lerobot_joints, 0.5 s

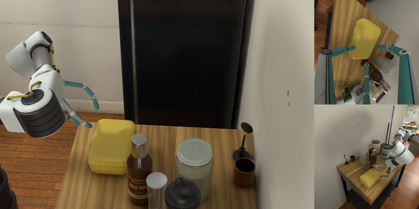R joints 106 23 -92 135 -112 96 -61, 411 -5 170, 60 2 -80, 79 -16 60, 81, tips 0 -47 199, 41 23 199, -41 24 199. Torso joints 419. Base. Camera 727 -1244 1288, -5 76 -64, 100 7 0
{"j1.pos": 106.2, "j2.pos": 23.4, "j3.pos": -91.7, "j4.pos": 134.9, "j5.pos": -111.8, "j6.pos": 96.0, "j7.pos": -60.6, "grip.pos": 47, "thumb_x.pos": 0.0, "thumb_y.pos": -47.1, "thumb_z.pos": 199.2, "index_x.pos": 40.7, "index_y.pos": 23.5, "index_z.pos": 199.2, "middle_x.pos": -40.9, "middle_y.pos": 23.7, "middle_z.pos": 199.2, "t1.pos": 418.5, "forward.pos": 0.0, "left.pos": 0.0, "turn_left.pos": 0.0}

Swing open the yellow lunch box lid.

{"j1.pos": 103.5, "j2.pos": 18.3, "j3.pos": -96.6, "j4.pos": 133.3, "j5.pos": -115.0, "j6.pos": 96.1, "j7.pos": -63.6, "grip.pos": 47, "thumb_x.pos": 0.0, "thumb_y.pos": -47.3, "thumb_z.pos": 199.2, "index_x.pos": 40.6, "index_y.pos": 23.9, "index_z.pos": 199.3, "middle_x.pos": -40.6, "middle_y.pos": 23.5, "middle_z.pos": 199.3, "t1.pos": 418.5, "forward.pos": 0.0, "left.pos": -0.1, "turn_left.pos": 0.0}
